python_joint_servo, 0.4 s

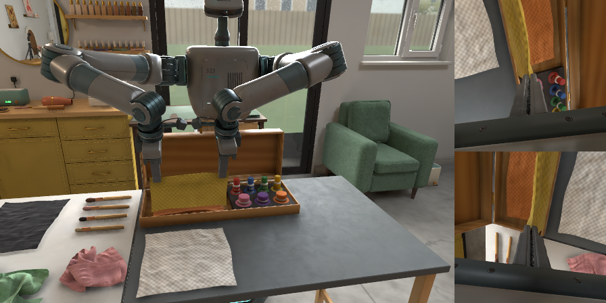R joints 103 45 -114 106 -68 86 -36, 500 -269 185, -36 0 -93, 93 1 -36, 2. L joints 101 5 -111 89 -57 75 -16, 497 -62 186, -36 -1 -93, -93 -1 36, 2. Torso joints 749. Base. Camera 1376 -188 600, -92 15 -36, 15 99 1
right.servo_j([1.791, 0.791, -1.985, 1.845, -1.183, 1.492, -0.626])
right.gripper.move(0.002)
left.servo_j([1.760, 0.096, -1.934, 1.550, -0.992, 1.317, -0.286])
left.gripper.move(0.002)
torso.move(0.749)
base.move(0.000, 0.000, 0.000)

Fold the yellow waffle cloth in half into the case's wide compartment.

right.servo_j([1.774, 0.871, -2.009, 2.012, -1.147, 1.506, -0.548])
right.gripper.move(0.001)
left.servo_j([1.735, 0.088, -1.930, 1.695, -0.933, 1.258, -0.177])
left.gripper.move(0.001)
torso.move(0.751)
